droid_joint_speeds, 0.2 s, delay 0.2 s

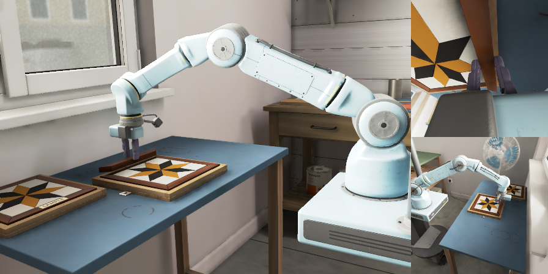R joints -19 57 -10 61 -11 75 -101, 703 170 837, 0 1 -100, 100 -1 0, 24. Torso joints 441. Camera -136 1040 1146, 54 -81 -22, -84 -55 -4

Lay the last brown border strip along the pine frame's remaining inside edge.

[-0.02, 0.01, -0.01, 0.07, 0.03, -0.15, 0.07, 0.75, 0.000]
